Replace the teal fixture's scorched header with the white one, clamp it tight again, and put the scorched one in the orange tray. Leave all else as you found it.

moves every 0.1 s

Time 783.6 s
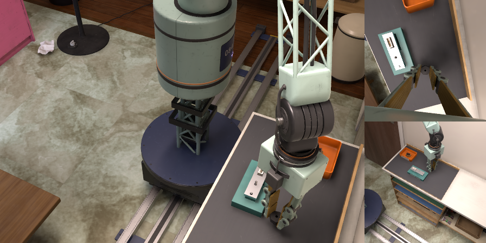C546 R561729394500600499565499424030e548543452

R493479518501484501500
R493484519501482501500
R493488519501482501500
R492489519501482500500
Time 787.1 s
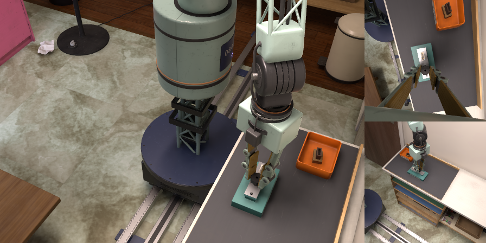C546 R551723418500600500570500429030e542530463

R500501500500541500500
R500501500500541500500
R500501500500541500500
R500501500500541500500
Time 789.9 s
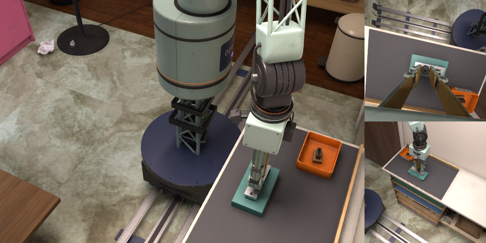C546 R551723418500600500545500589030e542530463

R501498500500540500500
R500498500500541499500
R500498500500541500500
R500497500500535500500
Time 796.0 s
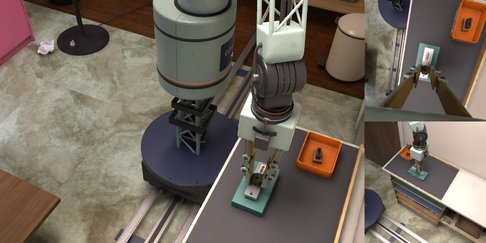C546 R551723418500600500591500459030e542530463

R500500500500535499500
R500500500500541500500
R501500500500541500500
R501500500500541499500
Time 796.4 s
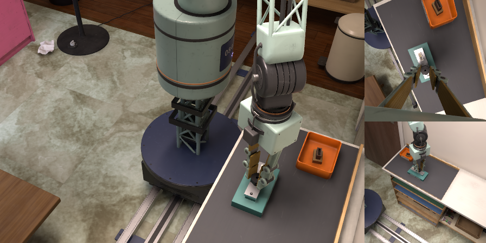C546 R551723418500600500551500414030e542530463

R500500500500541499500
R500500500500541500500
R500500500500541500500
R501500500500542500500
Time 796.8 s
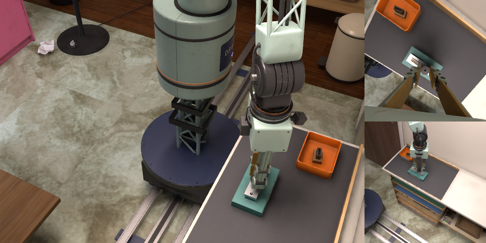C546 R551723418500600500491500400030e542530463

R501500500500541500500
R501500500500541500500
R500500500500542500500
R500500500500541500500
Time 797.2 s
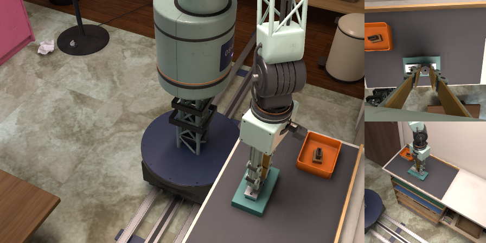C546 R551723418500600500434500425030e542530463

R500500500500541499500
R501500500499541500500
R500500500500541500500
R501500500500540500500
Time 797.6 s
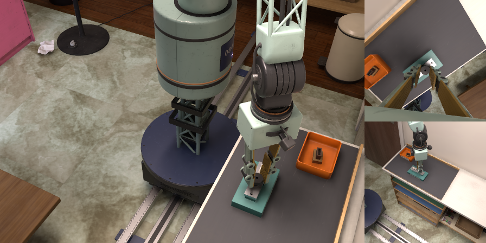C546 R551723418500600500403500477030e542530463

R500500500500540500500
R500500500500541500500
R500500500500541500500
R500500500500541500500
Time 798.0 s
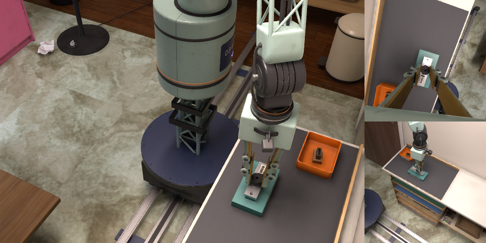C546 R551723418500600500407500537030e542530463

R500500500500541500500
R500500500500541500500
R500500500500541500500
R500500500500542500500
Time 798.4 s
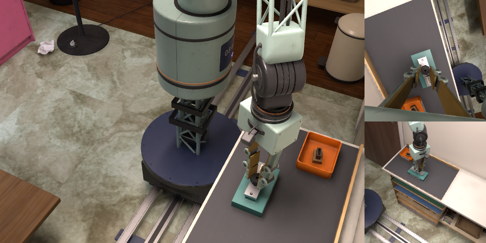C546 R551723418500600500447500585030e542530463

R500500500500542500500
R500500500500541500500
R500500500500541500500
R500500500500541500500
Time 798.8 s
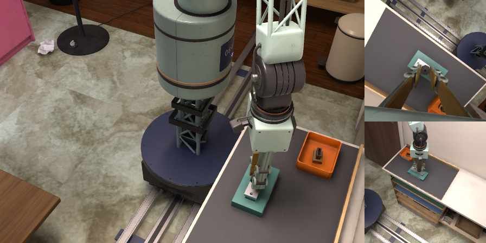C546 R551723418500600500499500600030e542530463

R500500500500541500500
R500500500500541500500
R500500500500541500500
R500500500500541500500
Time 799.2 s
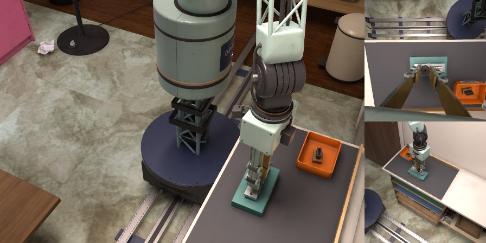C546 R551723418500600500557500582030e542530463

R500500500500541500500
R500500500500539500500
R500500500500526500500
hold
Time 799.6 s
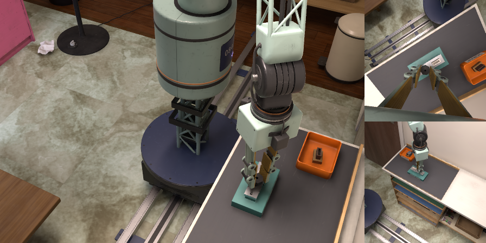C546 R551723418500600500591500541030e542530463

hold
hold
R500500500500500500510
hold
hold
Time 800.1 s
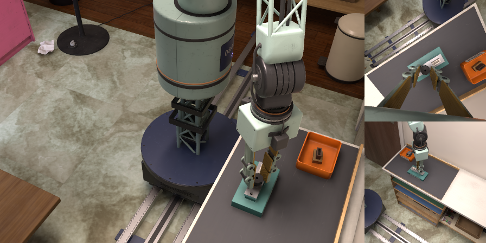C546 R551723418500600500592500540037e542530463

hold
R500500500500492500500
R500500500500477500500
R500500500500465500500
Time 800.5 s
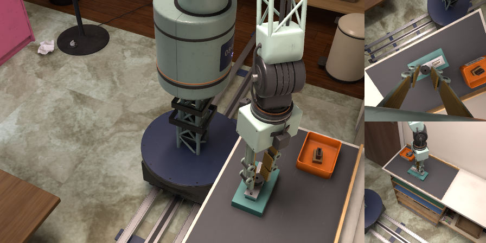C546 R551723418500600500587500549040e542530463

R500500500500460500500
R500500500500460500500
R500500500500460500500
R500500500500460500500
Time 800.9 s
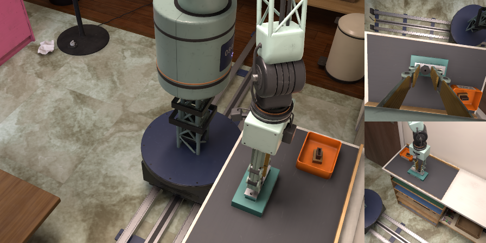C546 R551723418500600500538500592040e542530463

R500500500500460500500
R500500500500460500500
R500500500500461500500
R500500500500461500500
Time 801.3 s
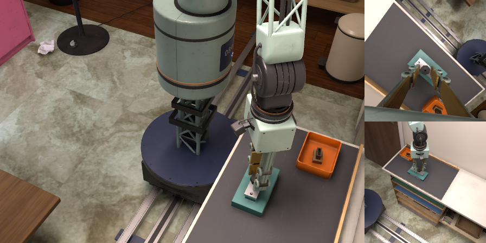C546 R551723418500600500486500599040e542530463

R500500500500461500500
R500500500500460500500
R500500500500460500500
R500500500500460500500
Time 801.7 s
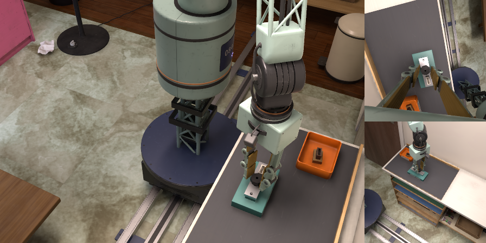C546 R551723418500600500433500574040e542530463

R500500500500461500500
R500500500500461500500
R500500500500460500500
R500500500500460500500
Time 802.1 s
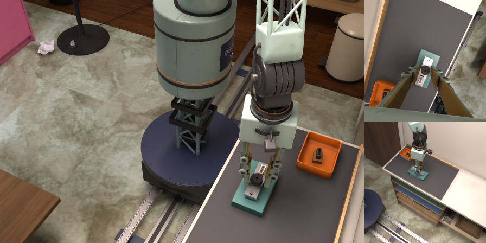C546 R551723418500600500401500515040e542530463

R500500500500461500500
R500500500500461500500
R500500500500460500500
R500500500500460500500
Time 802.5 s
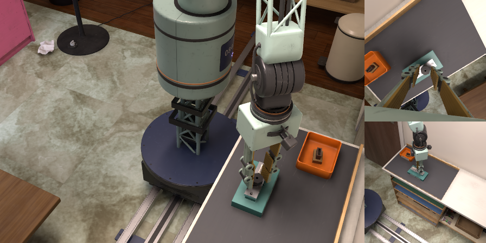C546 R551723418500600500410500456040e542530463

R500500500500461500500
R500500500500461500500
R500500500500460500500
R500500500500460500500
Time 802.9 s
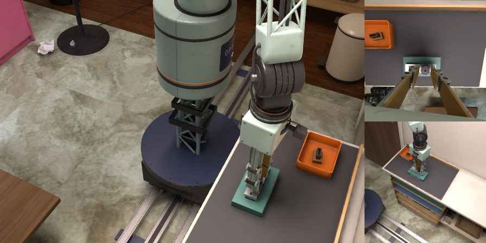C546 R551723418500600500444501417040e542530463

R500500500499460500500
R500500500499460500500
R500500501500461500500
R500500500500461500500
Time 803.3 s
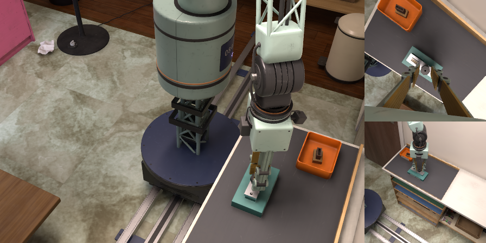C546 R551723418500600500509500400040e542530463

R500500500500460500500
R500500500500460500500
R500500500500460500500
R500500500500461500500
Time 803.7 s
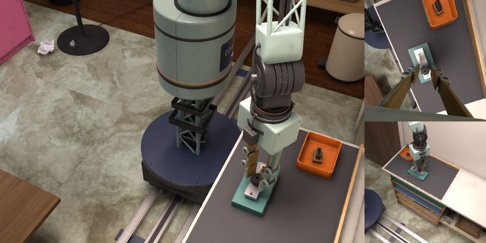C546 R551723418500600500564500423040e542530463

R500500500500461500500
R500500500500463500500
R500500500500477500500
R500500500499492500500
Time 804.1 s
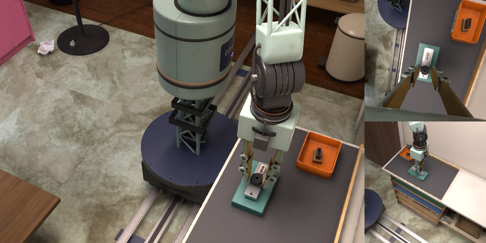C546 R551723418500600500593500463040e542530463

hold
R500500500500501500460
hold
hold
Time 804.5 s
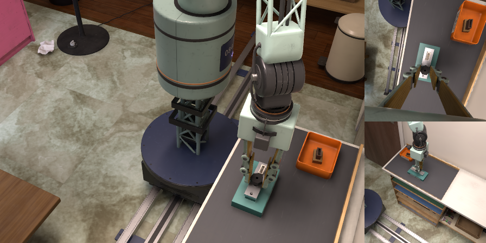C546 R551723418500600500593500464031e542530463

hold
hold
hold
R500500500500517500500
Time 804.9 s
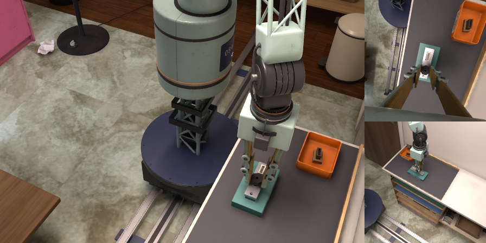C546 R551723418500600500593500464030e542530463

R500500500500533500500
R500500500500540500500
R500500500500540500500
R500500500500540500500
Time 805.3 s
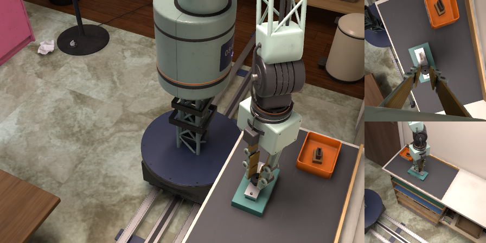C546 R551723418500600500561500420030e542530463

R500500500500540500500
R500500500500540500500
R500500500500540500500
R500500500500540500500
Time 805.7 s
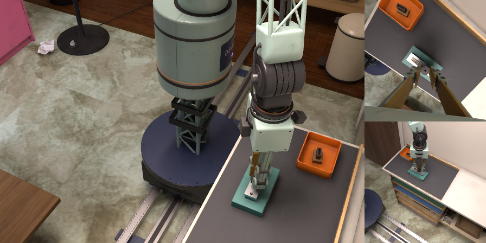C546 R551723418500600500496500400030e542530463

R500500500500539500500
R500500500500540500500
R500500500500540500500
R500500500500540500500
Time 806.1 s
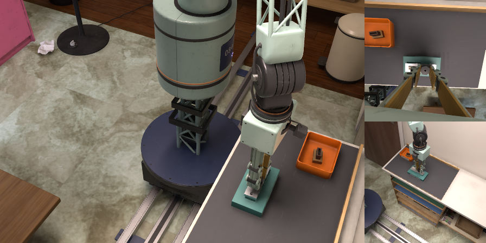C546 R551723418500600500440500420030e542530463

R500500500500540500500
R500500500500540500500
R500500500500540500500
R500500500500540500500
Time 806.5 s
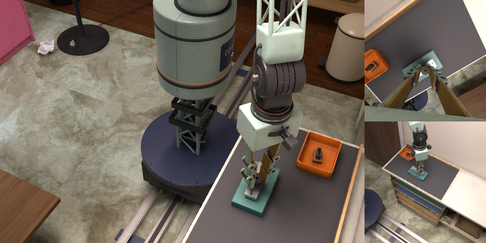C546 R551723418500600500408500461030e542530463

R500500500500540500500
R500500500500540500500
R500500500500540500500
R500500500500539500500
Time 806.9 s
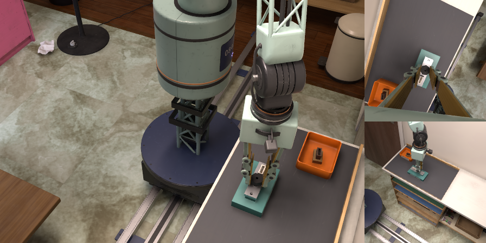C546 R551723418500600500404500528030e542530463

R500500500500539500500
R500500500500540500500
R500500500500540500500
R500500500500540500500
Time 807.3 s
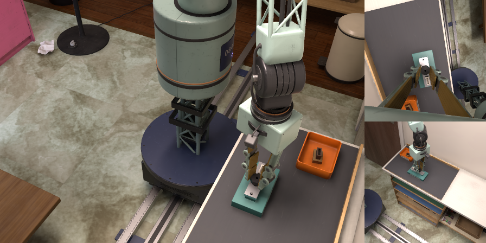C546 R551724418500600500437500577030e542530463

R500500500500540500500
R500500500500540500500
R500500500500540500500
R500500500500540500500
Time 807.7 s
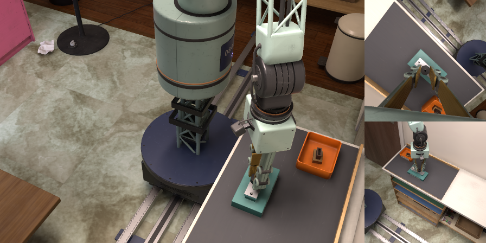C546 R551724418500600500485500599030e542530463

R500500500500540500500
R500500500500540500500
R500500500500540500500
R500500500500540500500
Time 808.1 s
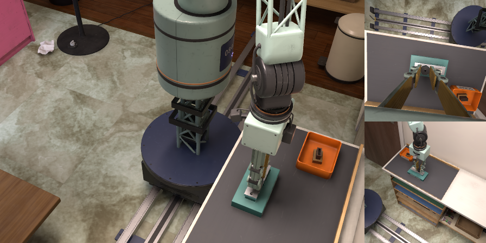C546 R551724418500600500551500586030e542530463

R500500500500540500500
R500500500500539500500
R500500500500539500500
R500500500500530500500
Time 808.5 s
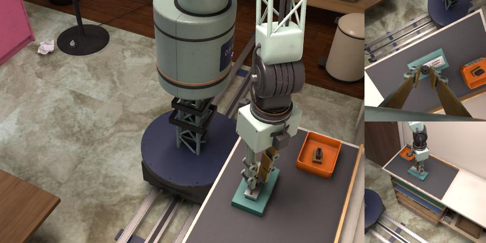C546 R551724418500600500587500549030e542530463

hold
hold
R500500500500500500510
hold
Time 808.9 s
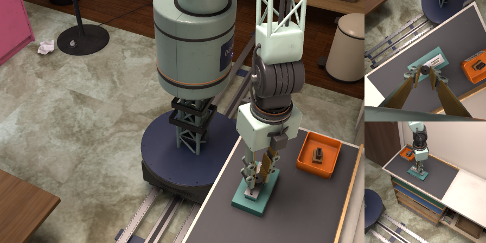C546 R551724418500600500592500539030e542530463

hold
hold
hold
R500500500500490500500
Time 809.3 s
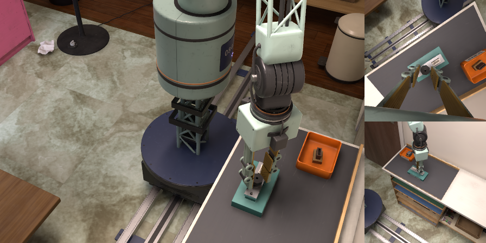C546 R551724418500600500592500539041e542530463

R500500500500473500500
R501500500500463500500
R500500500500460500500
R500500500500460500500
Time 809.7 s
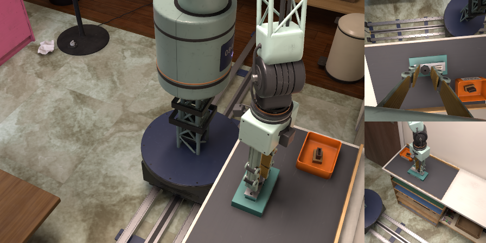C546 R551724418500600500557500582040e542530463

R500500500500460500500
R500500500500460500500
R500500500500460500500
R500500500500460500500
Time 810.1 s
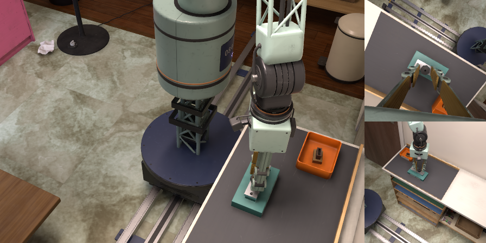C546 R551724418500600500500500600040e542530463

R500500500500460500500
R500500500500461500500
R500500500500461500500
R500500500500460500500
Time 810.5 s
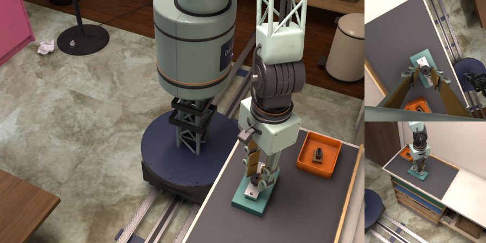C546 R551724418500600500450500587040e542530463

R500500500500460500500
R500500500500461500500
R500500500500461500500
R500500500500460500500
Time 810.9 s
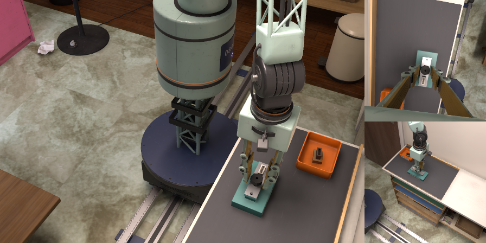C546 R551724418500600500407500536040e542530463

R500500500500460500500
R500500500500460500500
R500500500500460500500
R500500500500461500500
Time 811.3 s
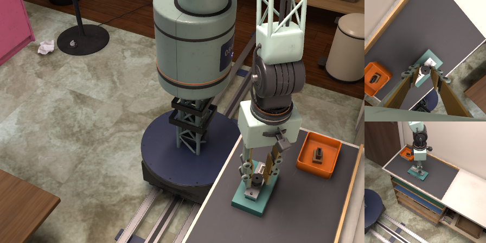C546 R551724418500600500403500476040e542530463

R500500500500461500500
R500500500500460500500
R500500500500460500500
R500500500500461500500
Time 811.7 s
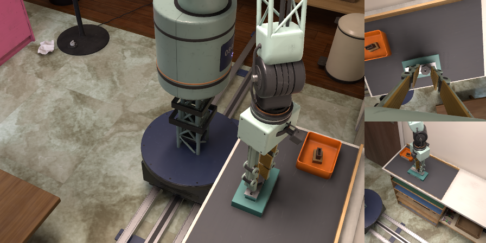C546 R551724418500600500434500425040e542530463

R500500500500461500500
R500500500500460500500
R500500500500460500500
R500500500499461500500
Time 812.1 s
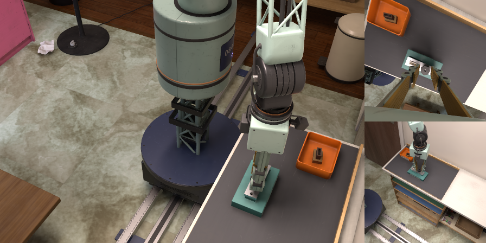C546 R551724418500600500488500401040e542530463

R500500500499461500500
R500499500500460500500
R500500500500460500500
R500500500500461500500
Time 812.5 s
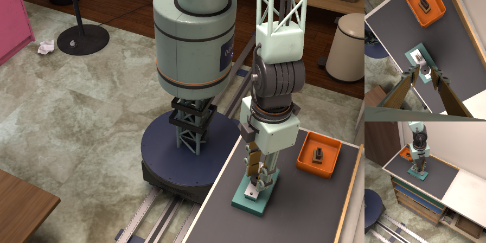C546 R551723418500600500539500408041e542530463

R500500500500461500500
R500500500500460500500
R500500500500460500500
R500500500500466500500
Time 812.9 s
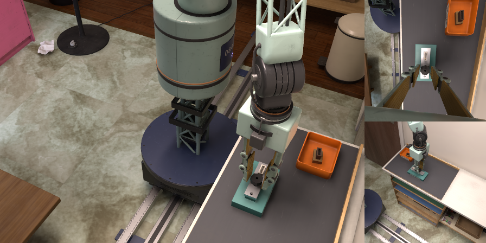C546 R551723418500600500588500452040e542530463

R500500500500481500500
R500500500500494500500
hold
R500500500500501500460
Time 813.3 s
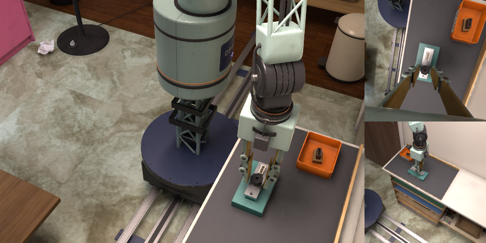C546 R551723418500600500593500462040e542530463

hold
R500500500500500500500
hold
hold
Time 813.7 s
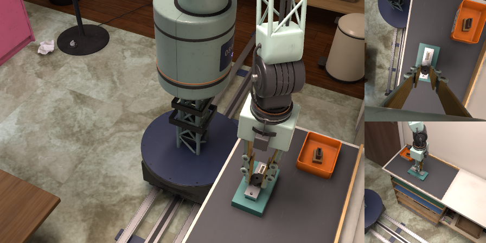C546 R551724418500600500593500462030e542530463

hold
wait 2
R500500500500517500500
R500500500500534500500
R500500500500540500500
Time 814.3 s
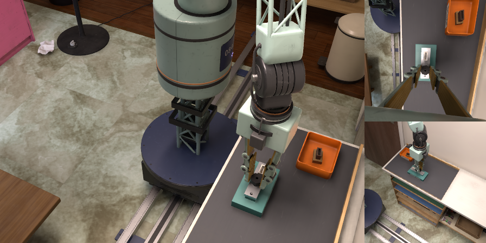C546 R551724418500600500585500447030e542530463

R500500500500540500500
R500500500500539500500
R500500500500539500500
R500500500500540500500
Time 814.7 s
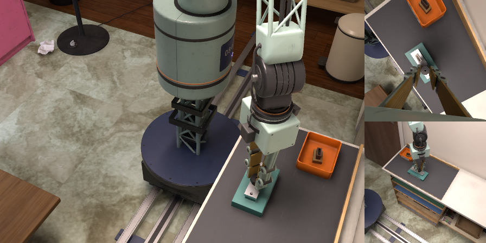C546 R551724418500600500540500408030e542530463

R500500500500540500500
R500500500500541500500
R500500500500541500500
R500500500500541500500
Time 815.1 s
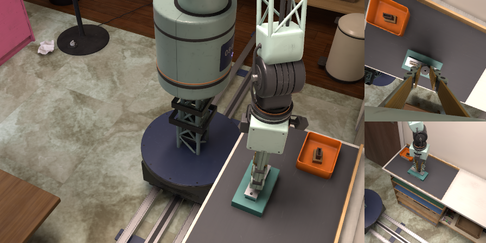C546 R551724418500600500479500402030e542530463

R500500500500540500500
R500500500500539500500
R500500500500540500500
R500500500500540500500
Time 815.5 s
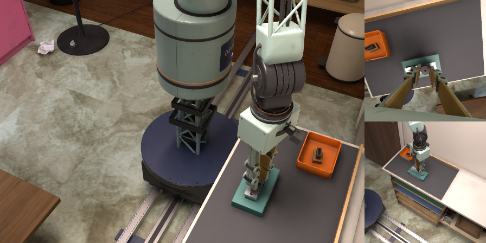C546 R551724418500600500422500437030e542530463

R500500500500540500500
R500500500500539500500
R500500500500540500500
R500500500500540500500
